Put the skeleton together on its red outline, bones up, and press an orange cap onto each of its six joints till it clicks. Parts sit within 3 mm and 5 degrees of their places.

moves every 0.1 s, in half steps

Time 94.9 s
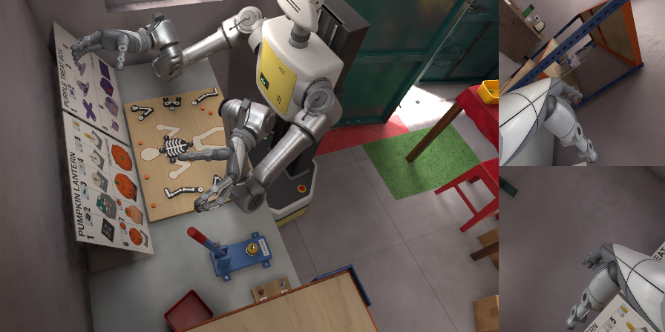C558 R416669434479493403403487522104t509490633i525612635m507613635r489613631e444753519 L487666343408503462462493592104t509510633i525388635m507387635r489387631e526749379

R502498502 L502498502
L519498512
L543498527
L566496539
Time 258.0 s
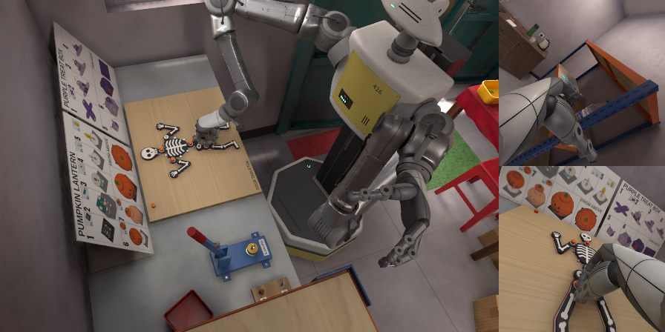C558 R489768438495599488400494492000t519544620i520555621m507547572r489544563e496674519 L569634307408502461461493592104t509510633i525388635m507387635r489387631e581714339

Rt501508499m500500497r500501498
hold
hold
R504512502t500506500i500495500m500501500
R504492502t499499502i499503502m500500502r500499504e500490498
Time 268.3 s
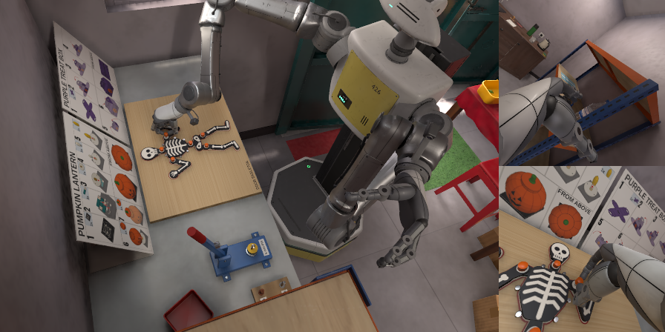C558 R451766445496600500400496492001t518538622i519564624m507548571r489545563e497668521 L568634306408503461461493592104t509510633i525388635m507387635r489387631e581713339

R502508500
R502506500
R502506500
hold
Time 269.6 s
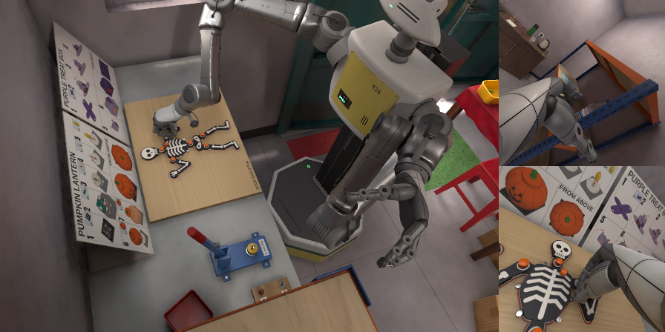C558 R450769445495600500400495492000t518543623i519558624m507547579r489543571e496670520 L568634306408503461461493592104t509510633i525388635m507387635r489387631e581713339

R502496500t500503498
R502492500t500501500i500499500m500499500r500500501
R502484500t500499500i500501500m500500502
R502476500
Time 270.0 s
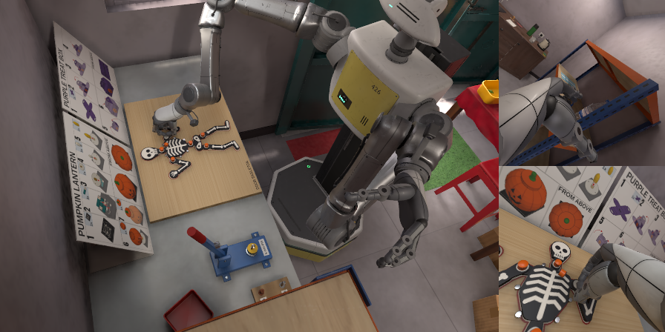C558 R450767445496600499400496492000t518543622i520558623m507547579r489543571e497669521 L568634306408503461461493592104t509510633i525388635m507387635r489387631e581713339

R502470500t499497500i499503500
R502466498t499495500i499506500m500500501
R502468498t499492500i499509500
R502478500t498490500i498511500
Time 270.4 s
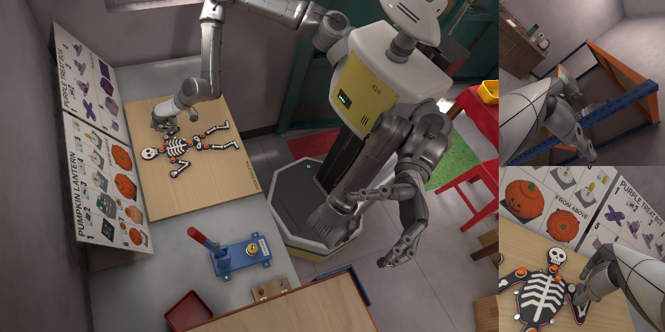C558 R450761445495600499400495492003t517537622i519565623m507547580r489543571e497665522 L568634306408503461461493592104t509510633i525388635m507387635r489387631e581713339

R502488500i499507500
Ri499504500
hold
hold
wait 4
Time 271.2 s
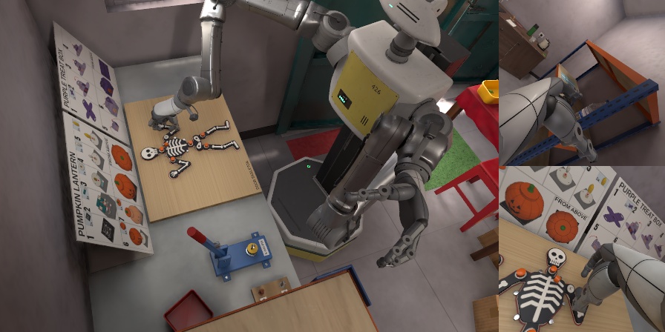C558 R450760445496600500400495492012t516531622i518571623m507547580r489543571e498665523 L568634306408503461461493592104t509510633i525388635m507387635r489387631e581713339

R505494486484504498500
R507492473466508498500e504520523
R508504465454510499500e503538524
R508518463452510499500
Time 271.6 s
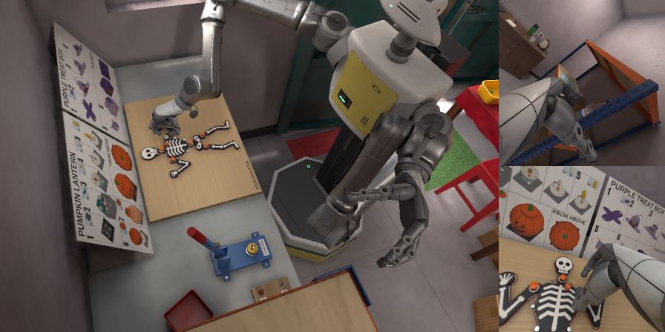C558 R451761438496597475400496499012t516531622i518571623m507547580r489543571e498668526 L568634307408503461461493592104t509510633i525388635m507387635r489387631e581713339

R507522473464506500500
R505516486480502500500
R503508494
hold
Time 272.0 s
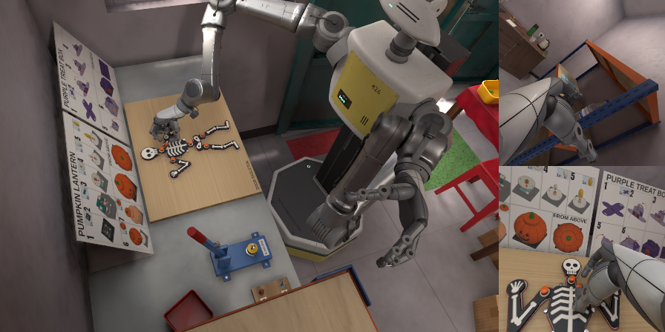C558 R452764435496593463400496501012t516531622i518571623m507547580r489543571e499676529 L568634307408503461461493592104t509510633i525388635m507387635r489387631e581713339

hold
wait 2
R504502500
R504508500498500500500
R502514498
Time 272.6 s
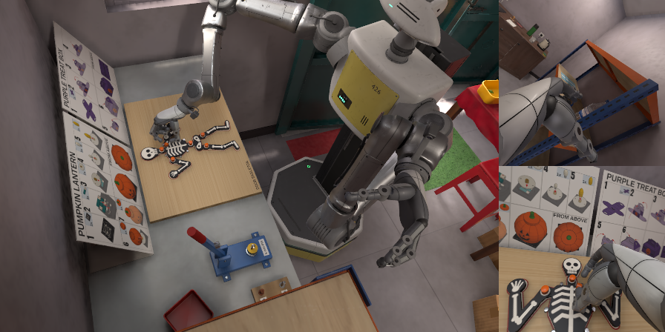C558 R452765435496593463400496501012t516531622i518571623m507547580r489543571e499677530 L568634306408503461461493592104t509510633i525388635m507387635r489387631e581713339

R502516498
R502516500500500502500
R502514500
R502510500
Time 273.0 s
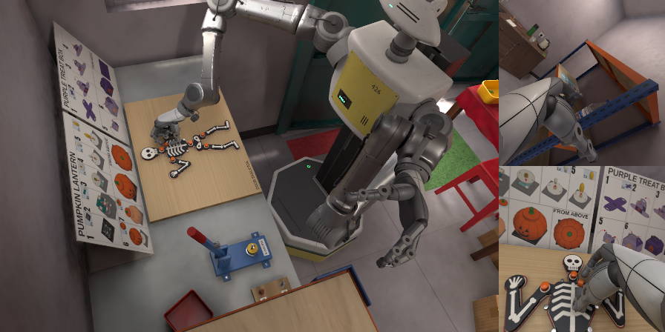C558 R452768435496593462400496501012t516531622i518571623m507547580r489543571e499680529 L568634306408503461461493592104t509510633i525388635m507387635r489387631e581713339

R502506500
hold
hold
Rt500502500i500499500
Rt501505500i501495500
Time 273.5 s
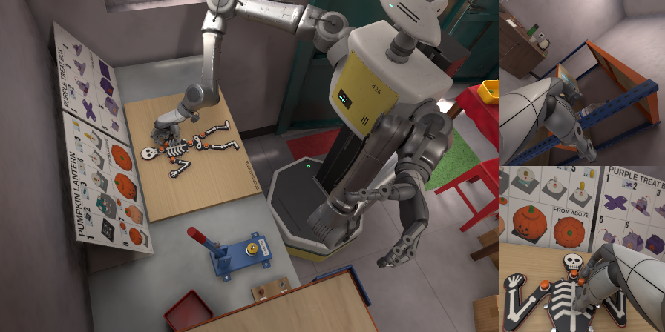C558 R452769435496593462400496501011t516531622i518571623m507547580r489543571e499681529 L568634306408503461461493592104t509510633i525388635m507387635r489387631e581713339

hold
R502500500t501504500i501495500
Rt500504500i500495500
Rt501504500i500495500
